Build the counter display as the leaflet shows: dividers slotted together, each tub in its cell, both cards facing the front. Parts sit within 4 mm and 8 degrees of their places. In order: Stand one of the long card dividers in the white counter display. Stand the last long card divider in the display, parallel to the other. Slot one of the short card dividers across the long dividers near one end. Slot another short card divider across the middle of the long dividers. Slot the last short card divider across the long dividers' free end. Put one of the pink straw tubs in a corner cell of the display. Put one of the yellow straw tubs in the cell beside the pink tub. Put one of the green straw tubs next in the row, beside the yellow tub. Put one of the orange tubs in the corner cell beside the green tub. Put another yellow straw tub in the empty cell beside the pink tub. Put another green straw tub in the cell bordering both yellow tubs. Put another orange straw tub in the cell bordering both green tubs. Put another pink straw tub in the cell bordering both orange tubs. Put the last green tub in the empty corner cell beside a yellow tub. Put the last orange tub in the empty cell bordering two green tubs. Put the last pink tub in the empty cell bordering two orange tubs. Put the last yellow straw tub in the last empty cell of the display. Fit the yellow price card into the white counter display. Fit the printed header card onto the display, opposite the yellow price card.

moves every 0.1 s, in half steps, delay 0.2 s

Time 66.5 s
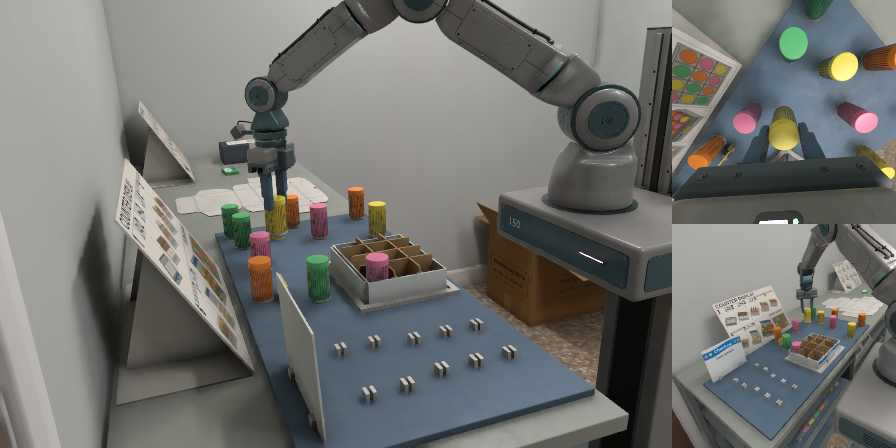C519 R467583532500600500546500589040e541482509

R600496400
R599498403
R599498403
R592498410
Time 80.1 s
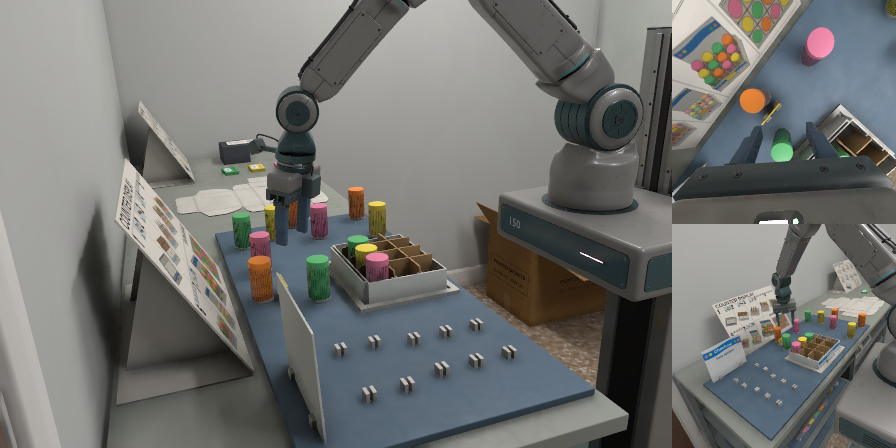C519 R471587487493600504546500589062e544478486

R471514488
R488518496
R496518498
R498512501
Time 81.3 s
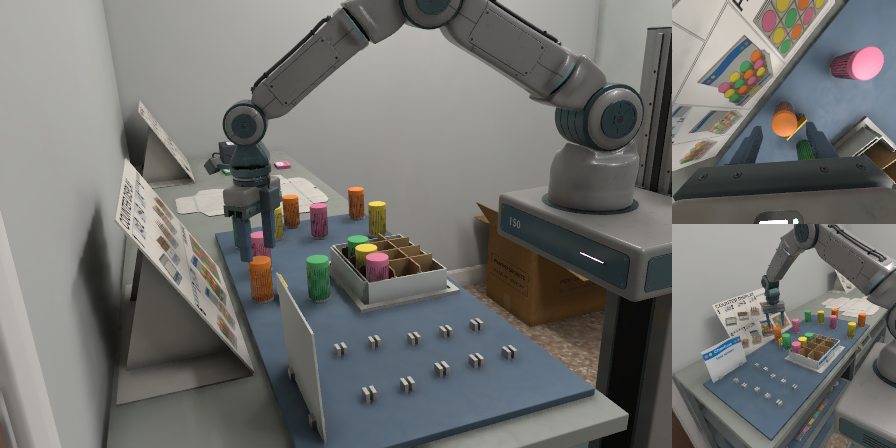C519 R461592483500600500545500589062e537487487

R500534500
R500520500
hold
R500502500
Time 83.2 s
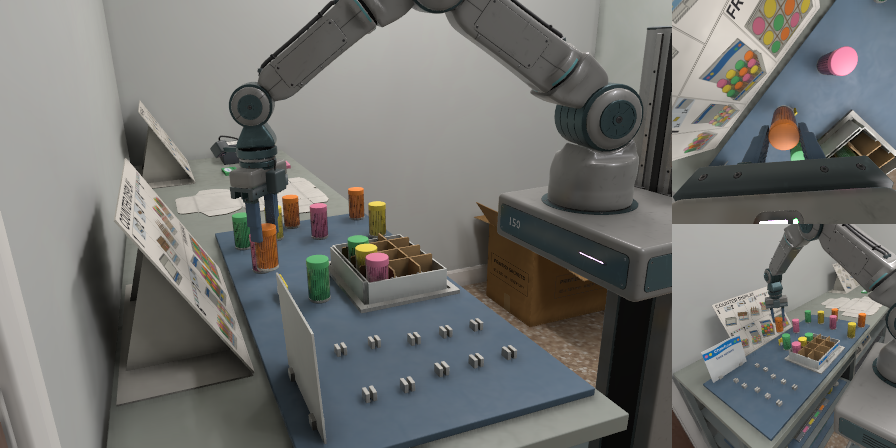C519 R467582487500600500546500589040e543479489

R610482582
R602496574
R589500564
R566510548
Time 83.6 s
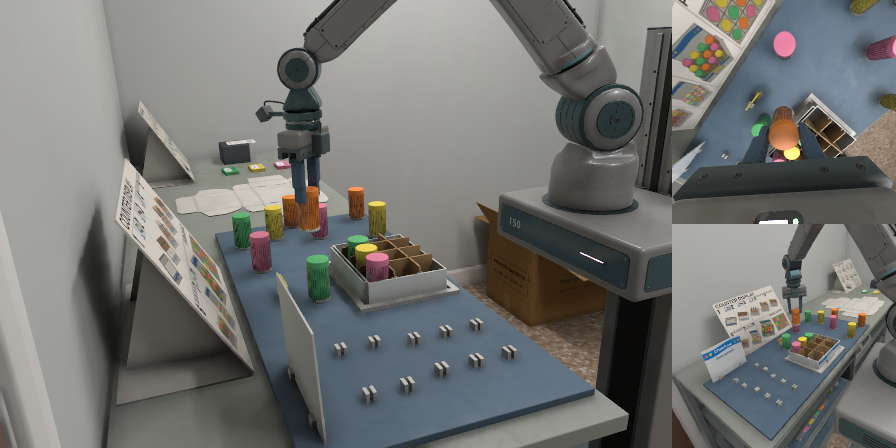C519 R487572502500600500546501589040e559463497

R544524531
R524540518
R509546506
R501540502
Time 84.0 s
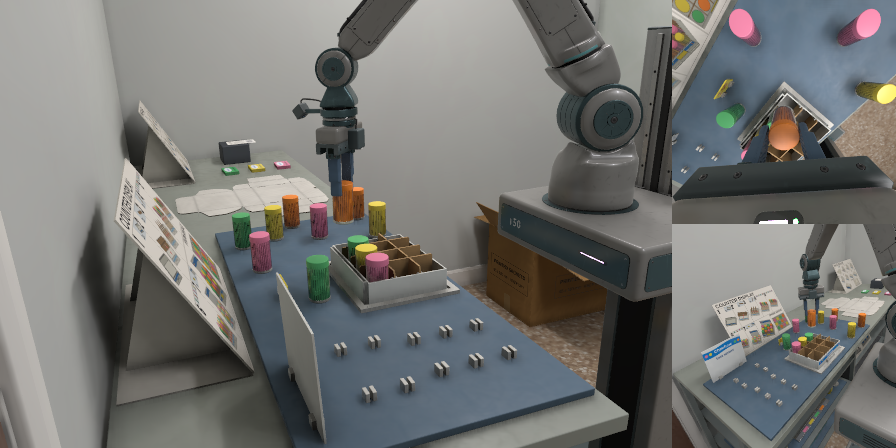C519 R501574513500600499545501589040e567458501

R500526500
R500512500
hold
hold
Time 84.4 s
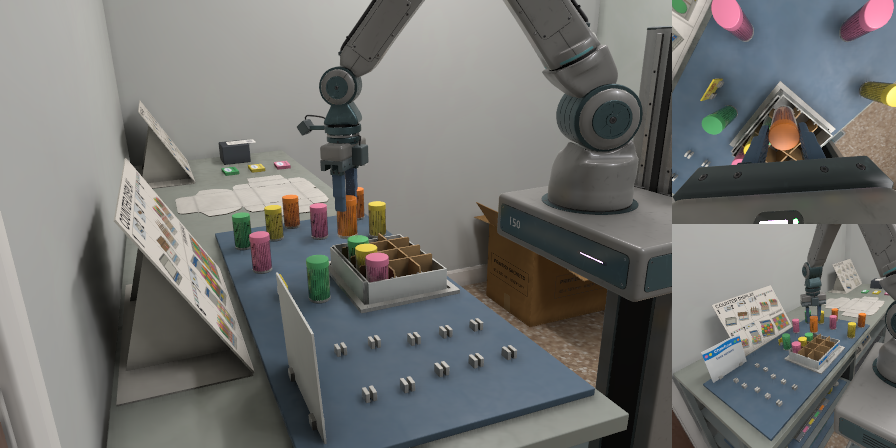C519 R502582514500600500546500589040e563460501

R500500500
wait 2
R500502500
R502508499
R502526499
R502544499
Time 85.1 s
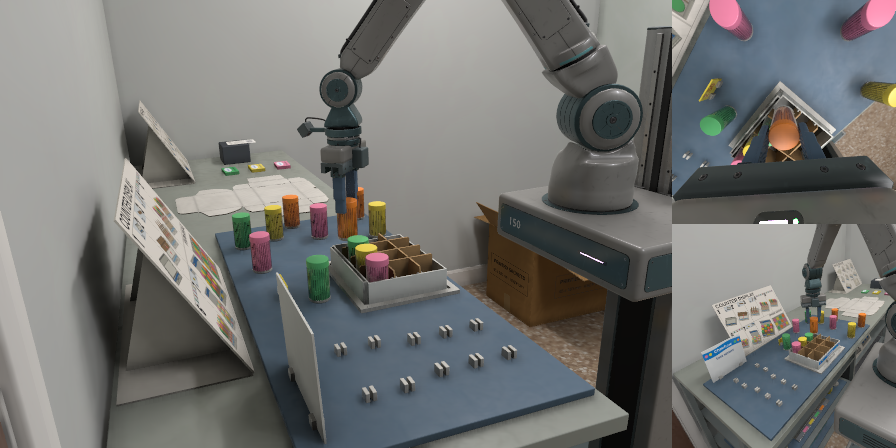C519 R502582514500600500545500589040e562461502

R500556500
R500556500
R500550500
R500540500501500502500
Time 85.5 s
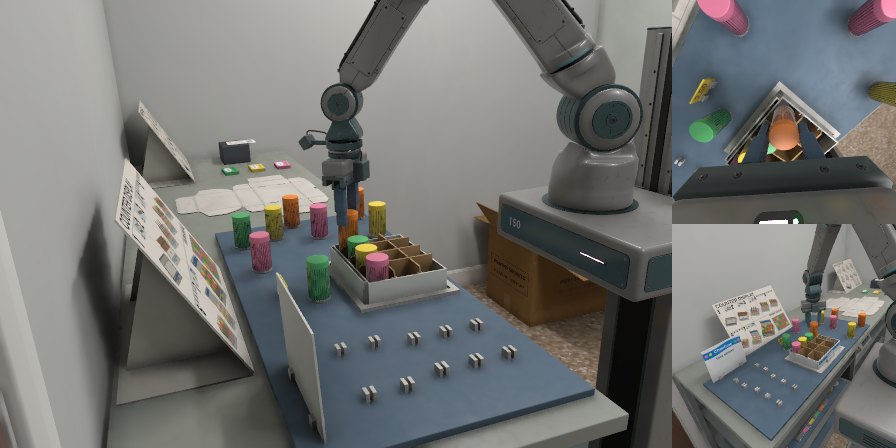C519 R503590514500600500545500589040e558464502

R500524500
R500512500
hold
hold
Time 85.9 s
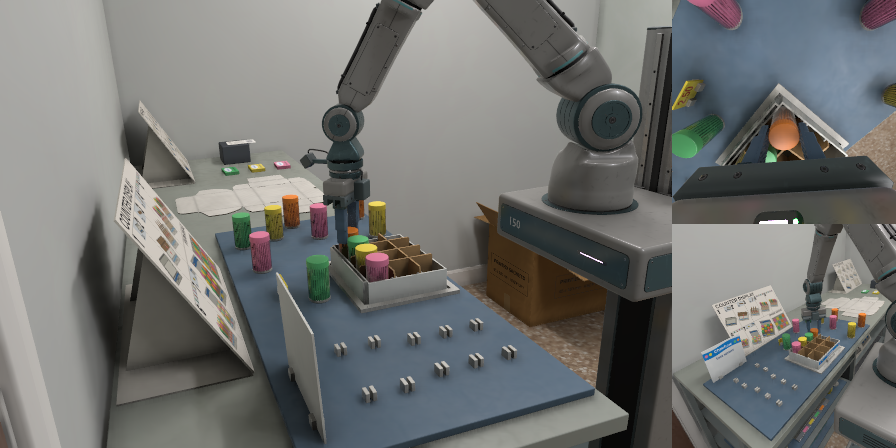C519 R503598514500600500545500589040e553468502

R500500500
hold
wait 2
R500500500500500500522
hold
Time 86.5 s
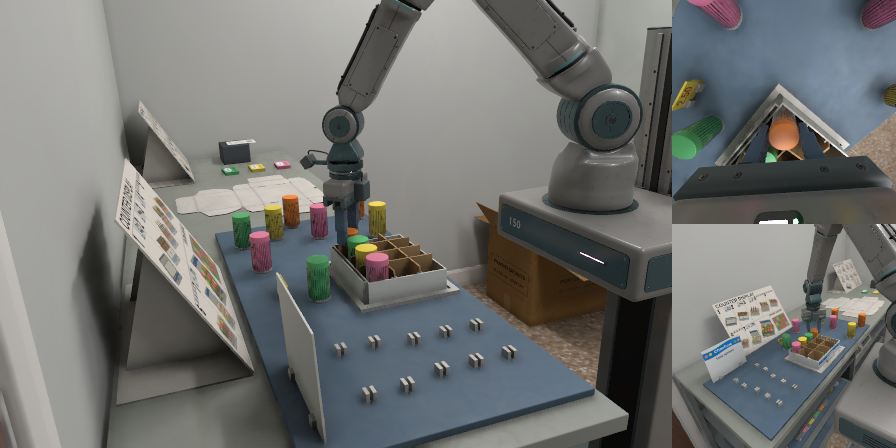C519 R502599514500600500545500589040e552468502

hold
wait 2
R500492500
R501482502
R502460503
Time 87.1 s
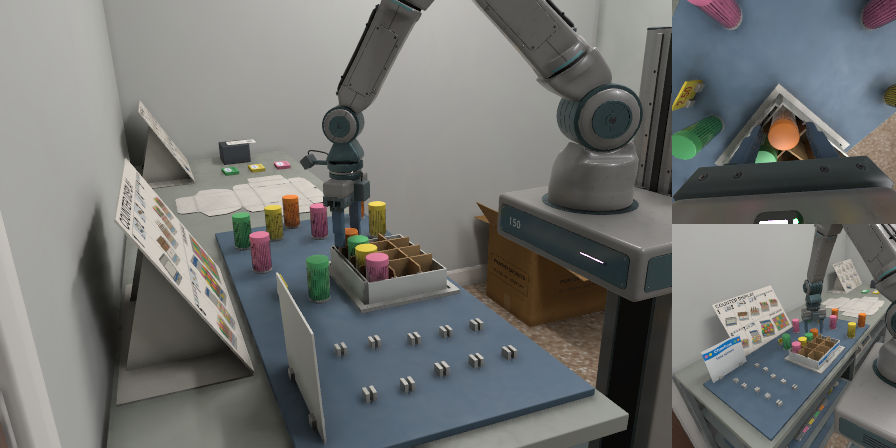C519 R502599514500600500545500589062e552468502

R505444508
R513448532
R526468562
R537488598
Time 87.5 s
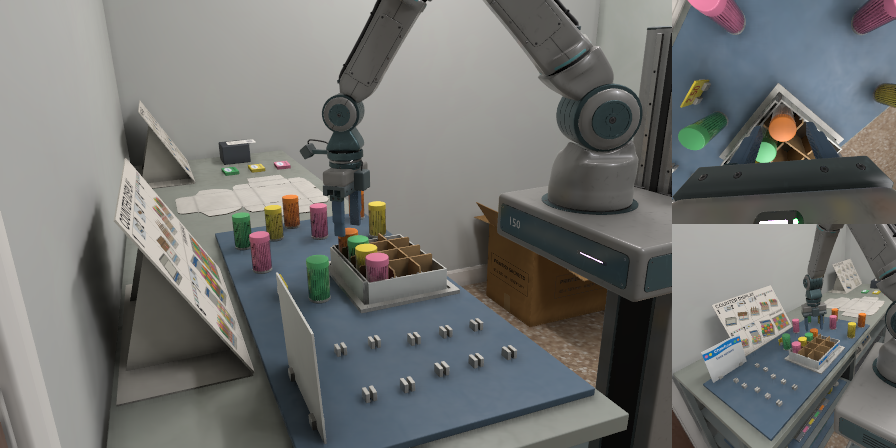C519 R503590515499600500545500589062e559463503

R545496618
R550500630
R550500630
R545500618
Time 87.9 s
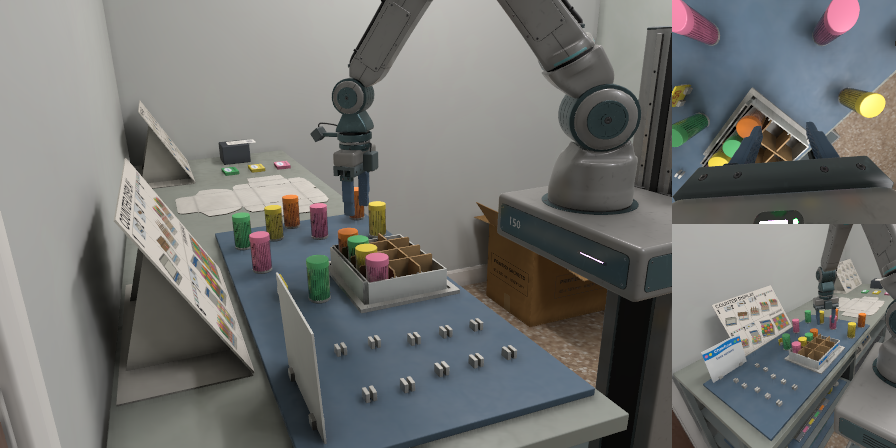C519 R509587531500600500545500589062e562461510

R540500603
R531504575
R520510549
R508516523
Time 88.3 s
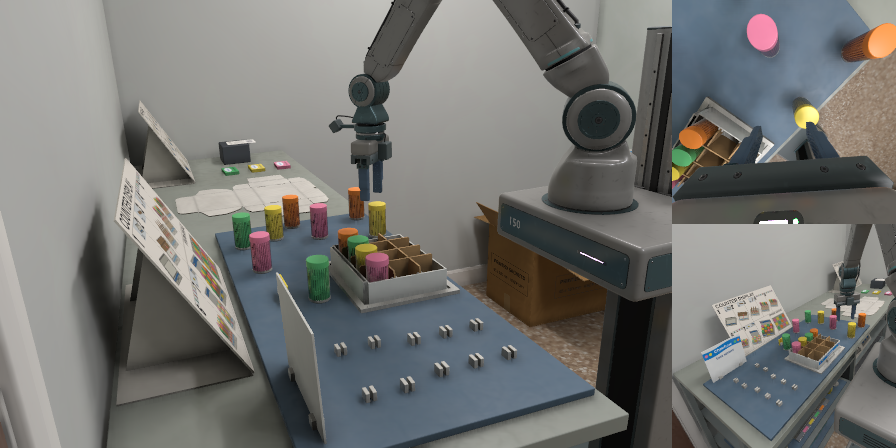C519 R518587555500600500545500589062e566462522

R504518509
R501516502
R500510500
R499504498
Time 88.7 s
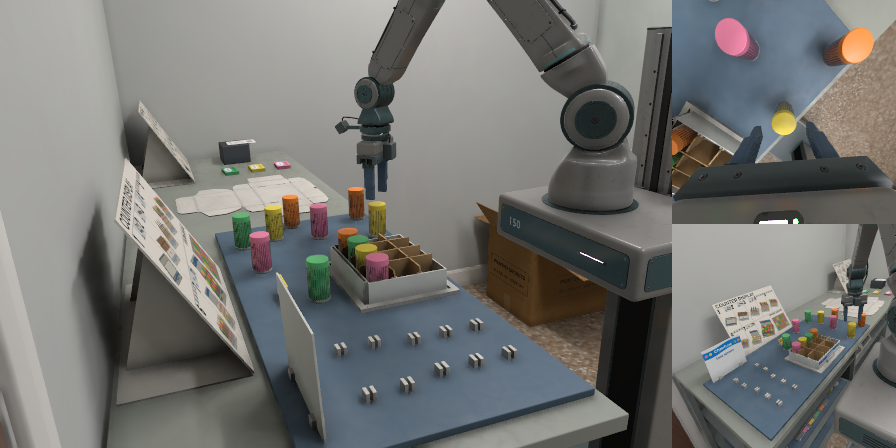C519 R521591562500600500545500589062e565464527

R499502498
hold
R500500500
hold
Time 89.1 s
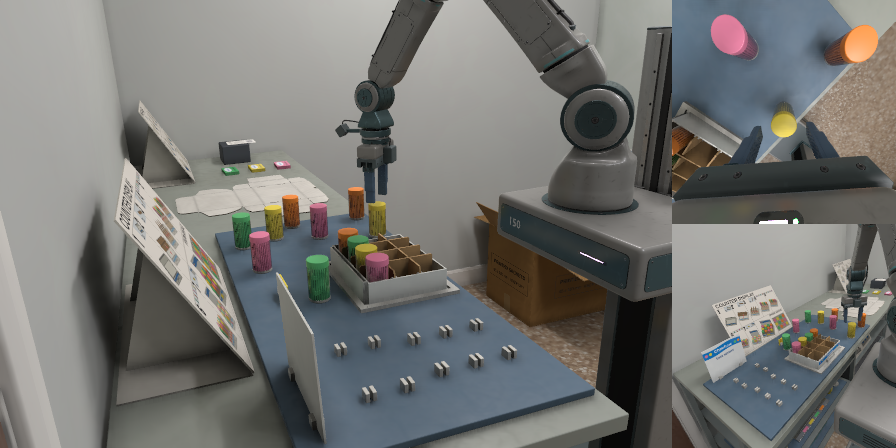C519 R521592562500600500545500589062e564464527

R500502500
R500510500
R500522500
R500534500
R499538498
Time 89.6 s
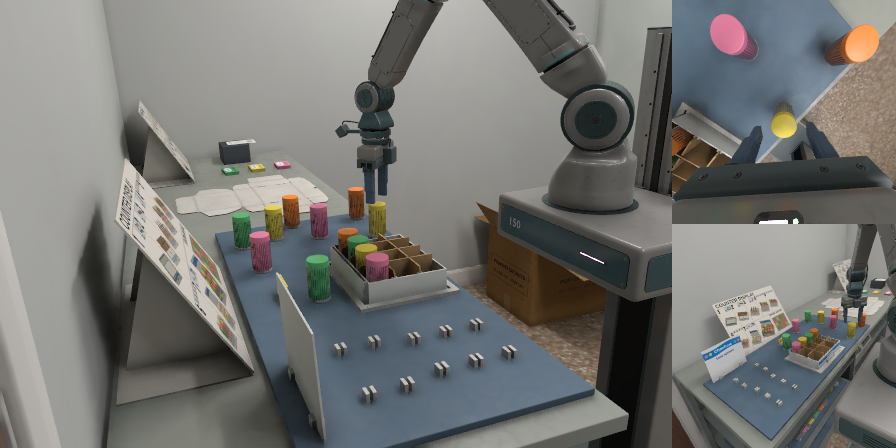C519 R521592562500600500545500589062e564465527

R499528498
R500514500
hold
hold
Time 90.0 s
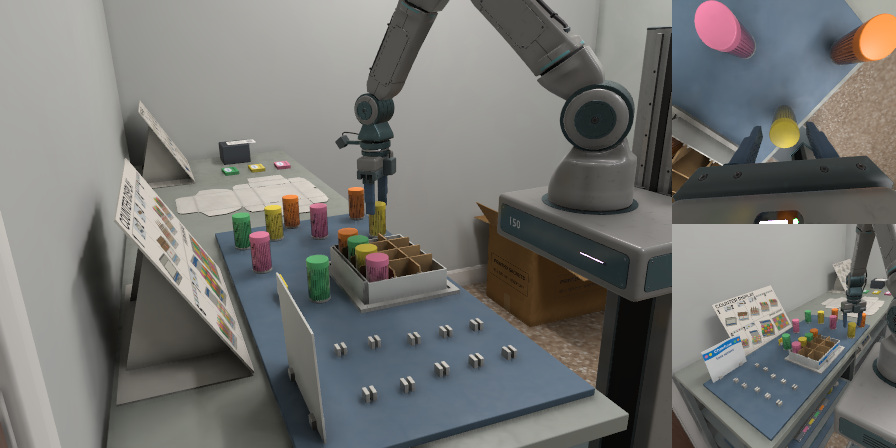C519 R521599562500600500545500589062e560468530

R500500500
hold
R500500500499502498475
hold
R500500500500500500500
hold
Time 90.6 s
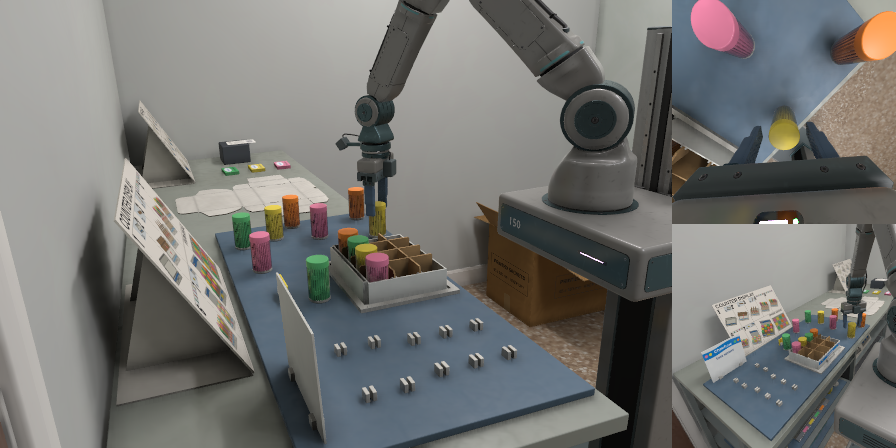C519 R521599562500600500546500589058e560469530

hold
R500492500
R500482500
R501452494
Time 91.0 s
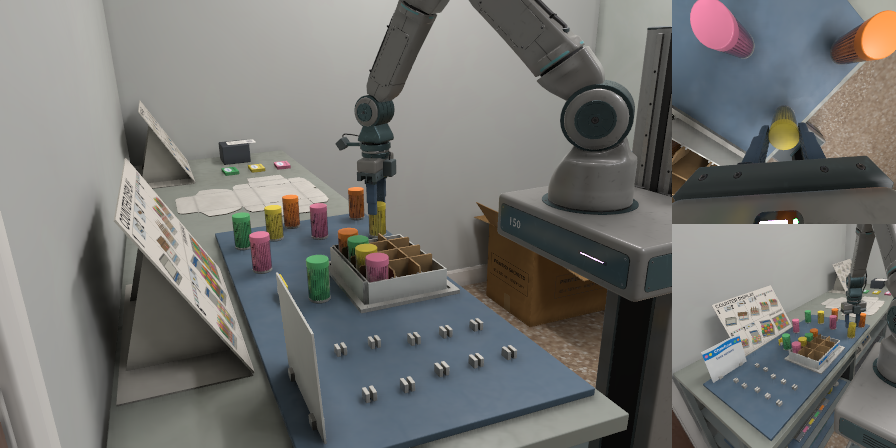C519 R521599562500600500546500589040e560469530

R502422484
R503406453
R505408419
R506434387
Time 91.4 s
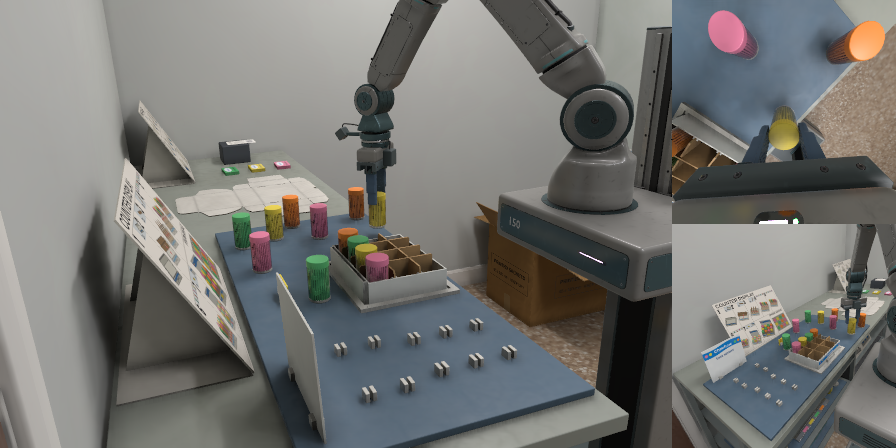C519 R521591561500600500546500589040e565464526

R508464371
R507488363
R507496363
R508500361
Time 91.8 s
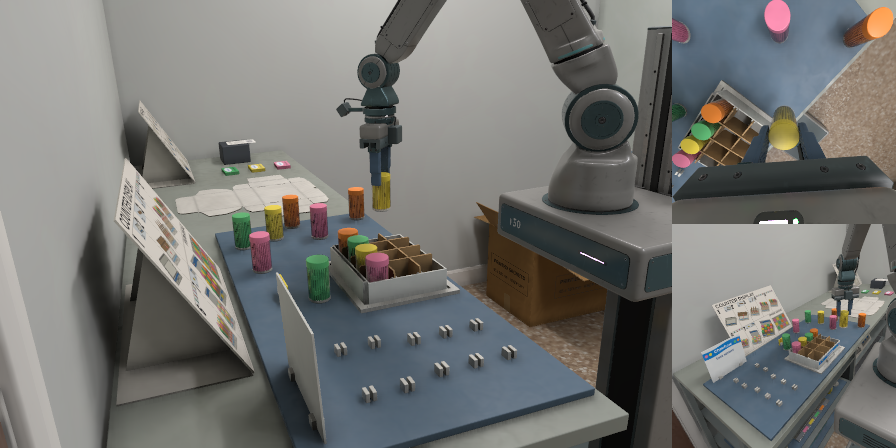C519 R522577541500600500546500589040e575454512

R508500361
R507500363
R508498364
R509500378
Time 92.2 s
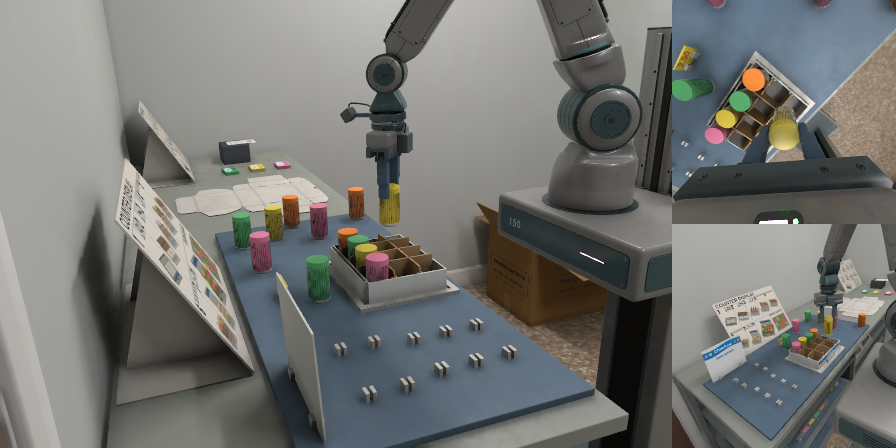C519 R524577513500600500546500589040e580451501

R507500396
R505506426
R501512454
R500520478
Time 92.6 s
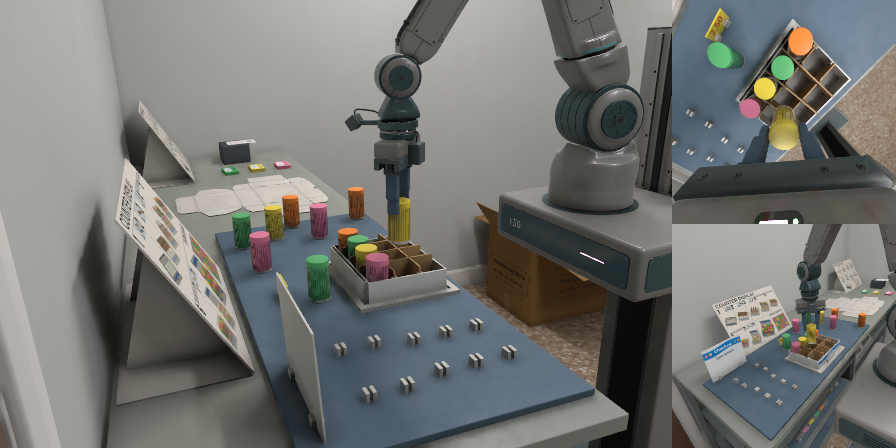C519 R526577488500600500546500589040e582451493

R499526491
R501522497
R500514500
hold
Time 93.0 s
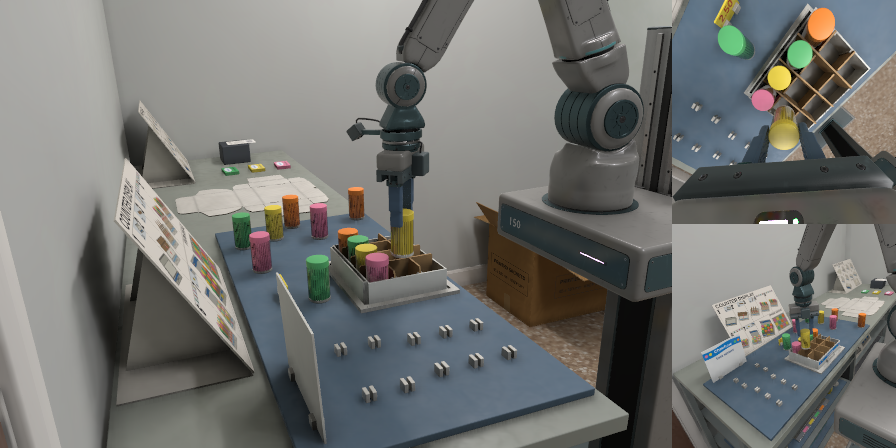C519 R526580482500600500546500589040e579452490

R501502502
hold
hold
hold
R500504500
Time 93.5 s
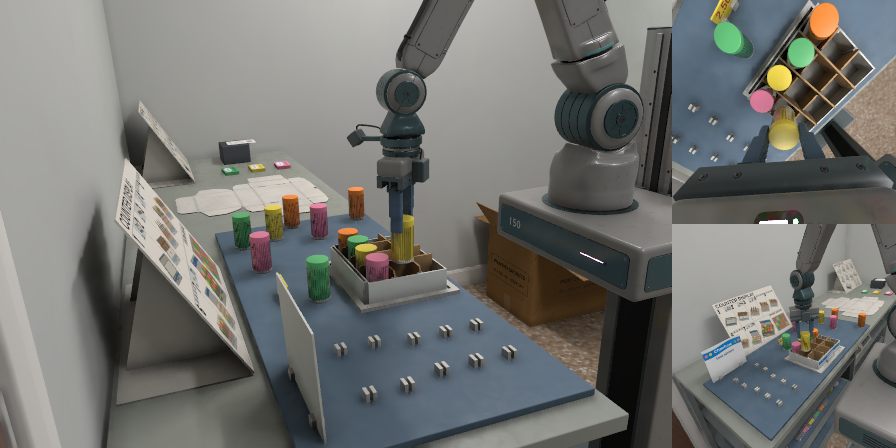C519 R526582482500600500546500589040e577453490

R500510500
R500528500
R500544500
R500554500
R500554500
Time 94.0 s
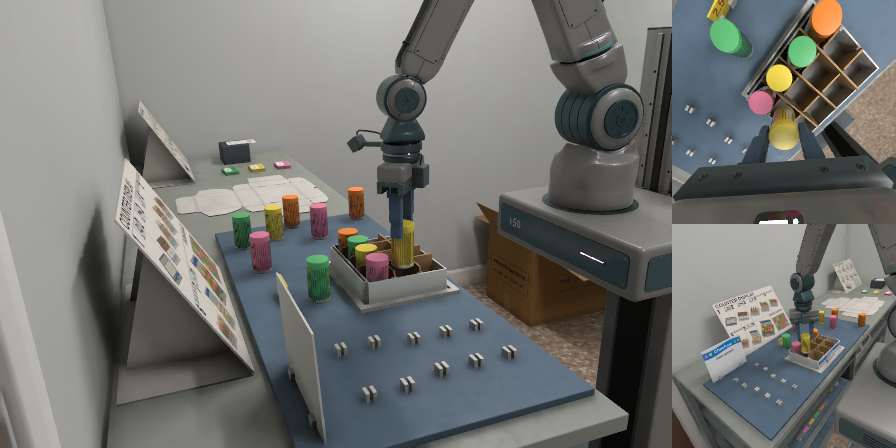C519 R526587482500600500546500589040e573455489

R500546500
R500536500
R500522500
R500512500
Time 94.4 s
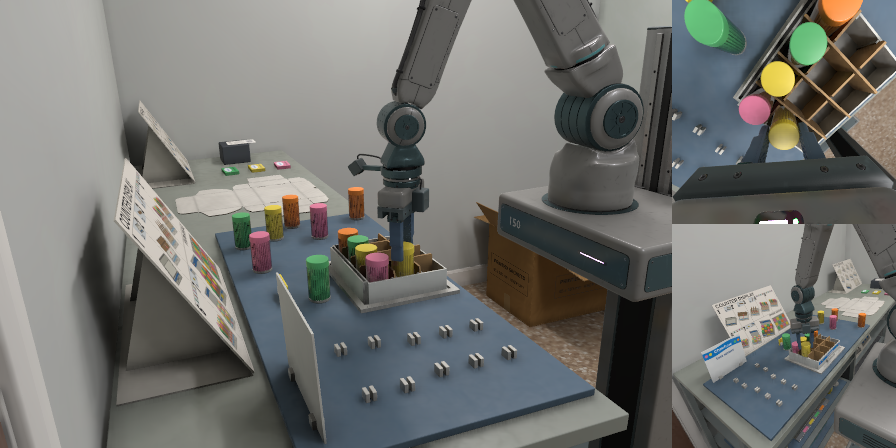C519 R526596482500600500546500589040e566459488

hold
hold
R500500500500500500522
hold
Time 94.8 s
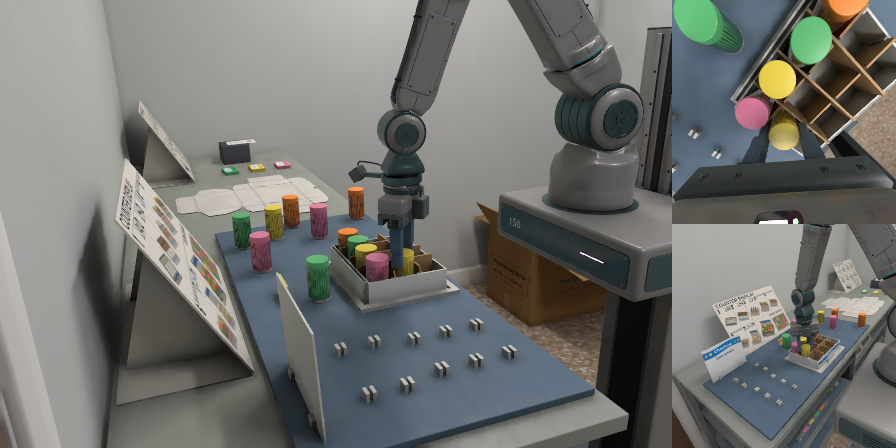C519 R526598482500600500546500589040e564460487

hold
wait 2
R500490500
R500478500
R498460504
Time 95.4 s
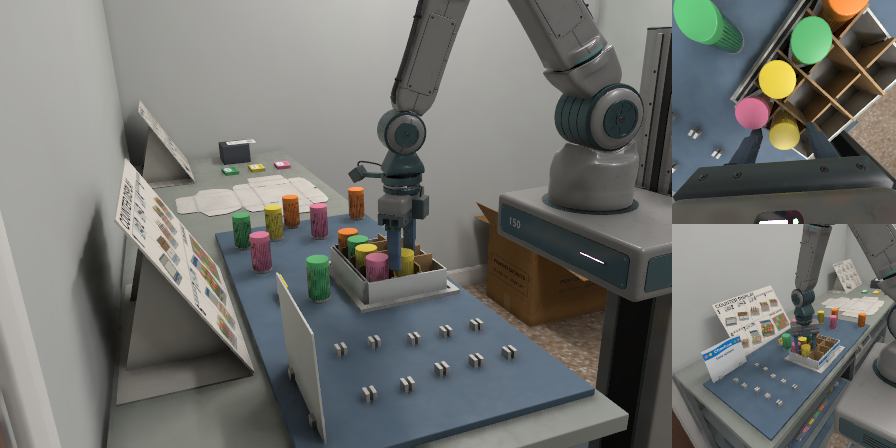C519 R526598482500600500546500589062e564460487

R489452509
R468462528501500502500
R443482548502500503500
R417496570503500505500
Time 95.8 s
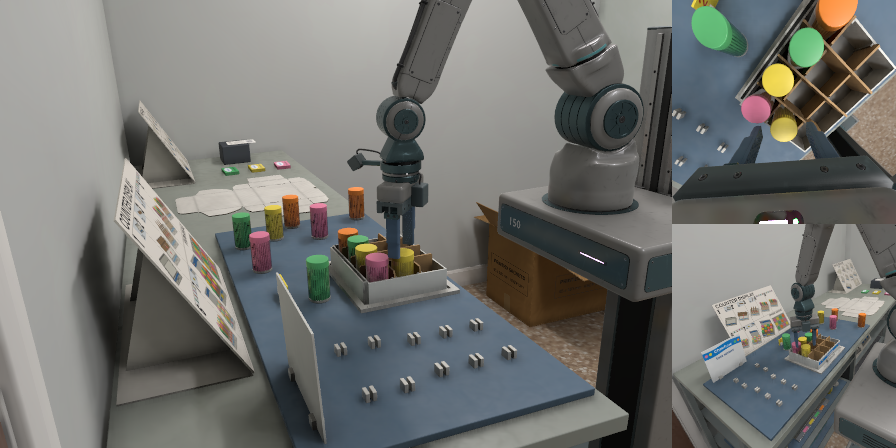C519 R525592482500600500546500589062e569457489

R400500585504500507500e453526542
R391500594504500507500e449532547
R390500595503500508500e448536545
R389500593503500508500
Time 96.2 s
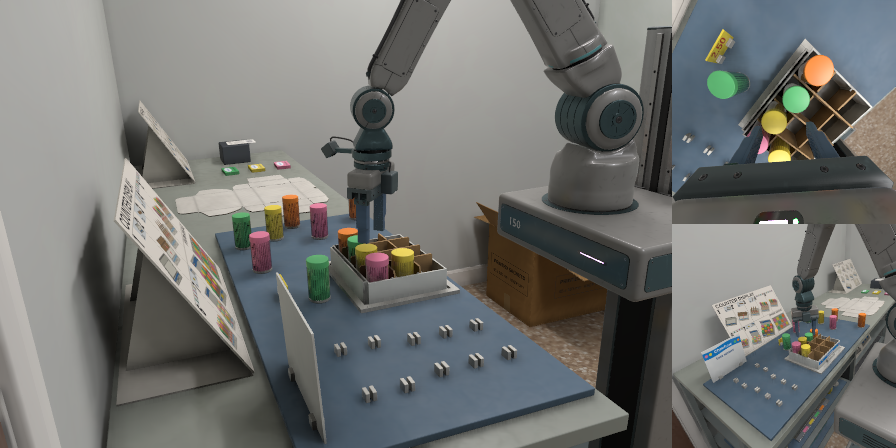C519 R508589497496600502546500589062e561461497

R390500592503500508500
R390500592505500508500
R391500594505500508500
R390498592504500509500
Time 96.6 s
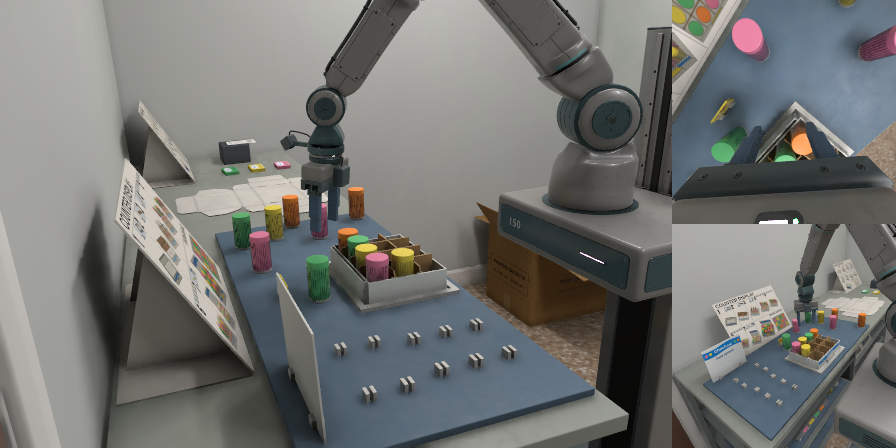C519 R488589514492600504546500589062e553467503

R390500592503500508500
R390500592503500508500
R394500590504500507500
R404500580505500508500
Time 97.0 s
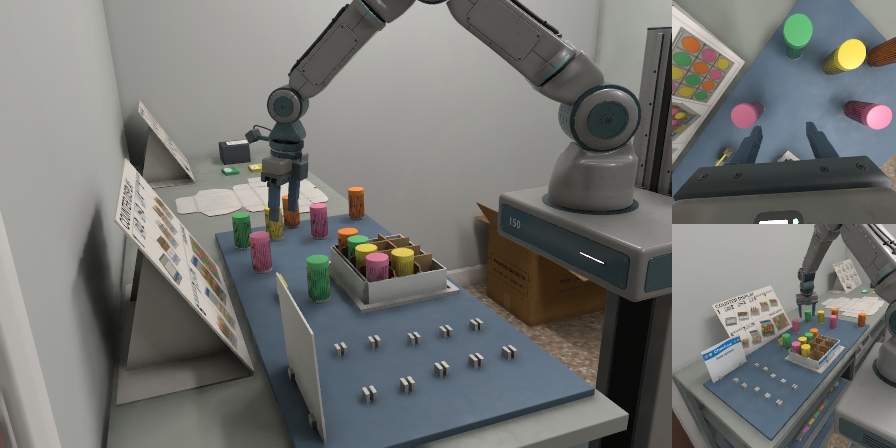C519 R466589532487599506546500589062e543479512

R418500569504500507500
R441502549502500506500
R463504531
R483508514
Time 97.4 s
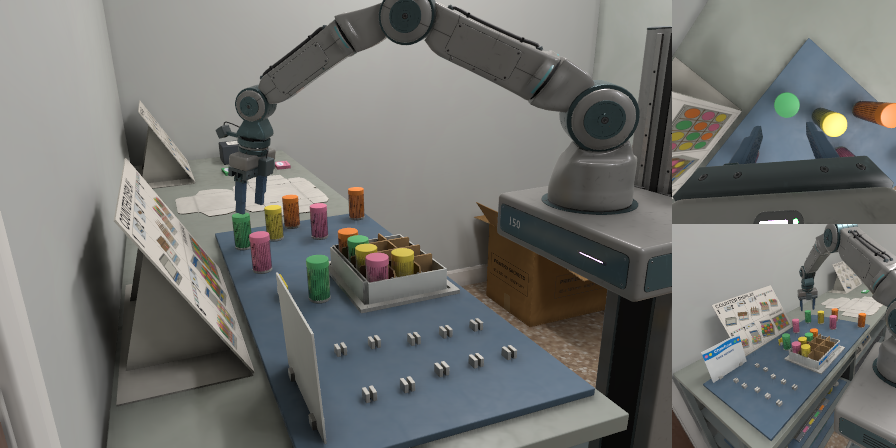C519 R447589548483598509546500589062e534495520

R492510503501500502500
R499510498
R500506500
hold
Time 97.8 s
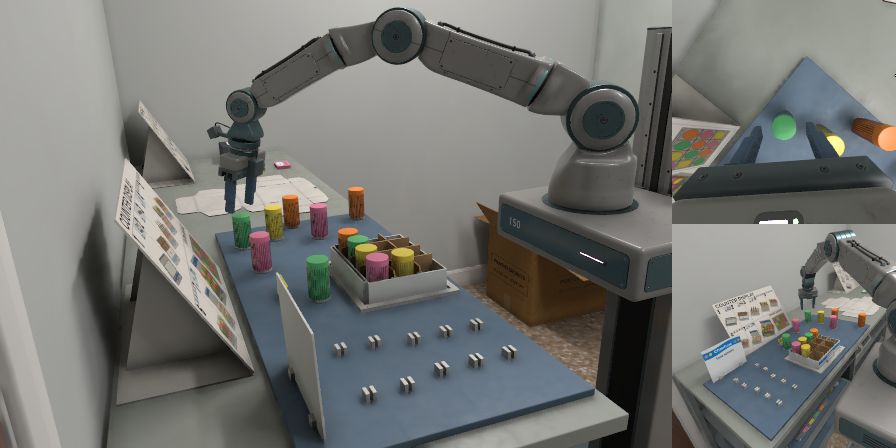C519 R442591553482598509546500589062e531502522

hold
R500508500
R500518500
R500532500
